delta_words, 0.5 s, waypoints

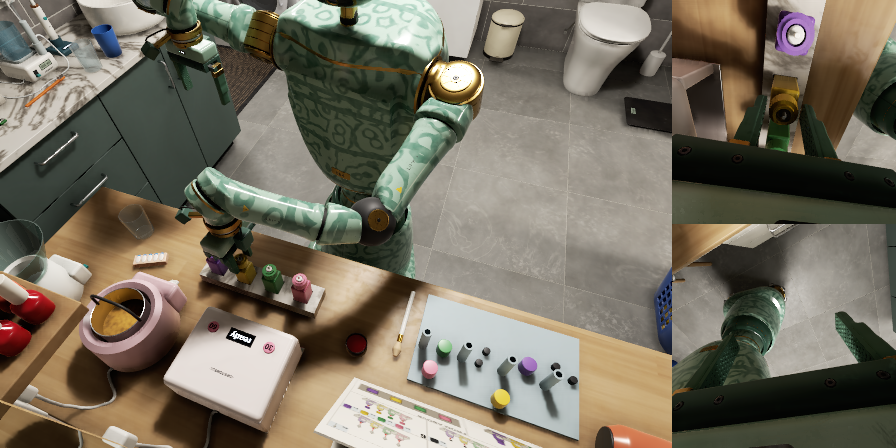R -326 521 809, 0 100 0, -84 0 54, 110. L -234 705 459, 0 100 -1, 44 1 90, 39. Base. Camera 805, -3 79 61, 100 4 0

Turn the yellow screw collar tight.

R right 0 L near 1 ccw 5 open 1 B500500500
